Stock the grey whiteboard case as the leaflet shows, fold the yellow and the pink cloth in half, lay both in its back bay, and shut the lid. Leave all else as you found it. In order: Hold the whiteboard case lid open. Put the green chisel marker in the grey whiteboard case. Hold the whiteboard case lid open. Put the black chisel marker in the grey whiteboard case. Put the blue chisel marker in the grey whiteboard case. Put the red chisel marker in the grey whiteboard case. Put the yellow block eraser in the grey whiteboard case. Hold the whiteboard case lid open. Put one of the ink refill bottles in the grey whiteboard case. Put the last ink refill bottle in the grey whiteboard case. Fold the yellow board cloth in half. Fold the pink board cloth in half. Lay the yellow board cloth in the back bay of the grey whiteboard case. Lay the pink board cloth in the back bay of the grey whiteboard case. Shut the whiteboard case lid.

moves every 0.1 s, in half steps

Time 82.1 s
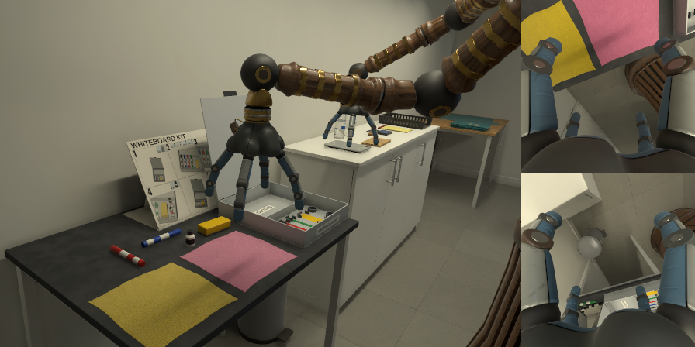C517 R606587665500600500473500404196t500390679i609500679m500609679r391500679e681458619 L500583460500600500527500596195t500610679i610500679m500390679r390500679e604519472

R502498496 L502498496
L502498499
L500496500
L500494503501504502500
L498490504500506503500
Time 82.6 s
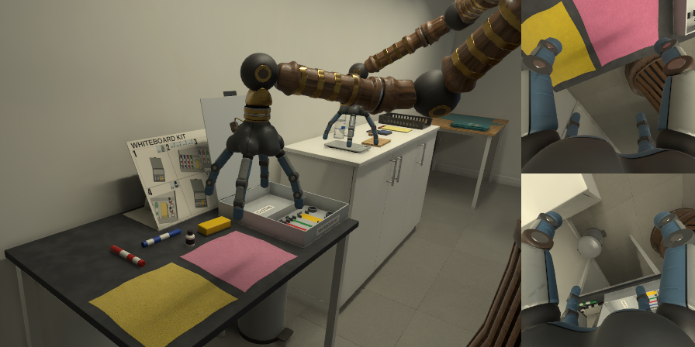C517 R606587665500600500473500404196t500390679i609500679m500609679r391500679e681458619 L500582461500600500528500596195t500610679i610500679m500390679r390500679e604519472

L496486508500506503500
L495482514501508504500
L495478516502512506500e503504498
L495474519500514507500e504506495
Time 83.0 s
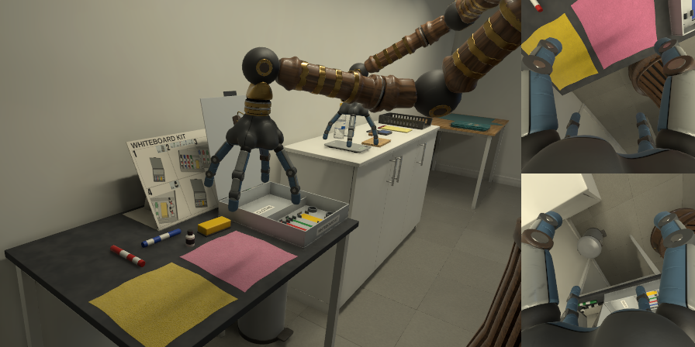C517 R606587665500600500473500404196t500390679i609500679m500609679r391500679e681458619 L499579464496600500534501594195t500610679i610500679m500390679r390500679e604519472

L494472522500514507500e503502498
L493468528500516507500e503500500
L493466530499520508500e502502499
L493462533500522510500e504502499
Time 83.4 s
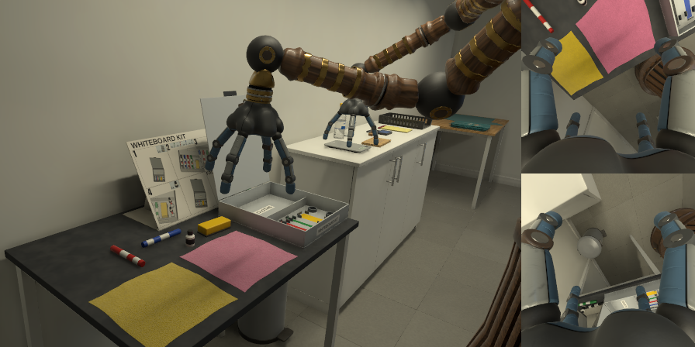C517 R606587665500600500473500404196t500390679i609500679m500609679r391500679e681458619 L497572470491600500546504589195t500610679i610500679m500390679r390500679e606520472

L495458536500522510500e504502499
L496454541500524510500e503504498
L496452544501526512500e503504498
L498450547500528513500e503504498
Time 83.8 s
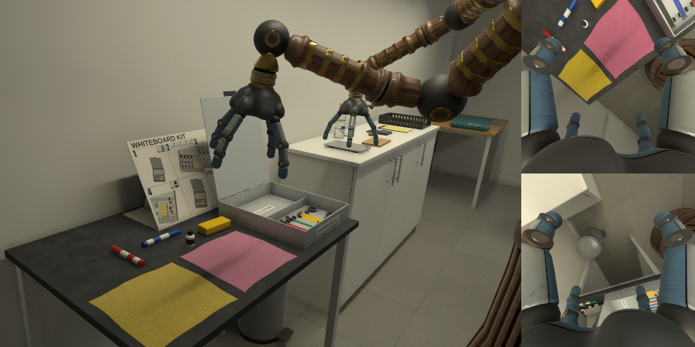C517 R606587665500600500473500404196t500390679i609500679m500609679r391500679e681458619 L495562480483599503561508579195t500610679i610500679m500390679r390500679e607521471

L502448549500530513500e503504498
L502446552501532514500e502504496
L504446555499534516500e502504496
L508444557499536516500e501504494
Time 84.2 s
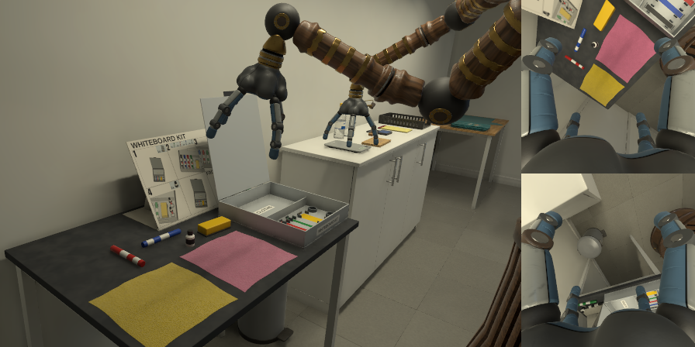C517 R606587665500600500473500404196t500390679i609500679m500609679r391500679e681458619 L495551492474596507577517562195t500610679i610500679m500390679r390500679e608523470

L511444557499536516500e498506494
L514442557498538517500e495506494
R500496497 L518442559498540517500e495506494
L522444561498542517500e496506491
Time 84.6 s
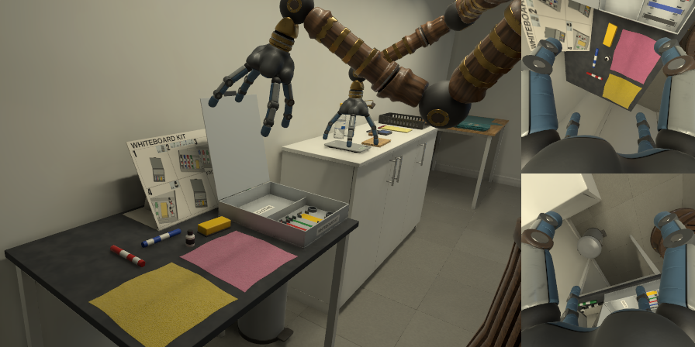C517 R606587665500600500473500404196t500390679i609500679m500609679r391500679e681458619 L497538506465593514589528537195t500610679i610500679m500390679r390500679e608524468

L529446561496542518500e497506490
L537448565495544519500e497508490
L545450566495546519500e496510488
L549454564493548518500e494510489
